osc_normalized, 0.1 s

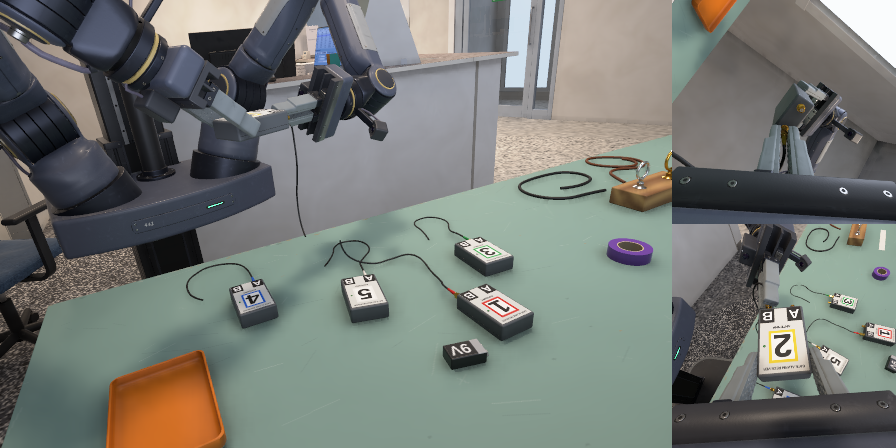R 505 3 278, -15 73 -66, 98 21 0, 54. L 469 91 272, 21 -98 -1, 49 10 86, 7. Camera 1022 -207 362, -76 52 -40, 59 80 -9

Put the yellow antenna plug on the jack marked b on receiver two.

[0.000, 0.000, 0.000, 0.000, 0.000, 0.000, 0.19, 0.002, -0.008, 0.001, 0.000, 0.000, 0.000, 0.99]
